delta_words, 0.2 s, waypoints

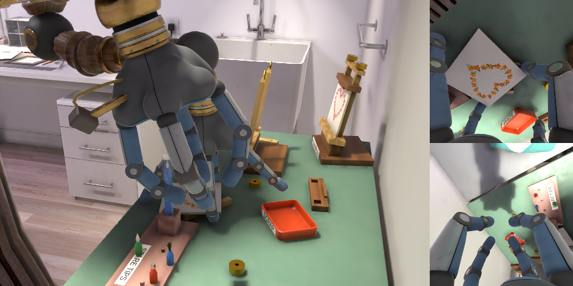R -15 265 494, 35 94 -3, -4 5 100, 50, tips 0 -35 179, 34 0 178, 1 34 178, -34 0 179. L 1 439 765, 12 99 0, 3 0 100, 115, tips 0 68 179, 138 0 164, 0 -66 179, -136 0 166. Camera 1283, 0 39 92, 100 -1 0

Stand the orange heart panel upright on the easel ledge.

R right 0 tipaway 0t500501500i500500499m500500500r501500500 L up 7 cw 1 close 14t500498499i497500501m500503499r496500496
